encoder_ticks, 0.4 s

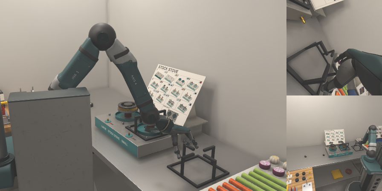R joints 99 29 127 -29 -30, -27 -536 118, -35 -28 -90, 25 -95 20, 57, tips 15 -3 124, 15 96 126, 6 44 74. Torso joints 684. Base. Camera -1014 14 695, 90 -32 -29, -33 -94 1
3172,2380,3488,1716,1710,57,15,-3,124,15,96,126,6,44,74,684,0,0,2048

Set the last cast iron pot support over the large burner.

3173,2436,3480,1667,1710,49,15,3,124,15,92,126,6,44,74,684,0,0,2048
